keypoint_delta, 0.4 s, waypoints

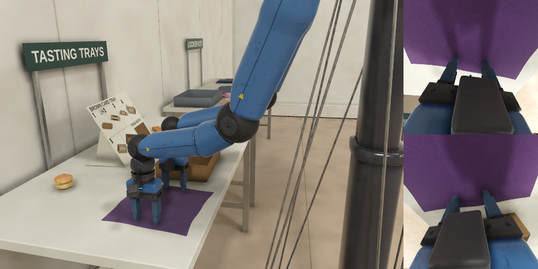R -110 514 1085, 0 100 0, -95 0 32, 56. L -178 514 877, 0 100 -1, 95 -1 -32, 56. Base. Camera 531, -1 28 96, 100 2 0

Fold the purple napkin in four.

R500506500504500499496500502 L501506500499499501499499500 B500500500
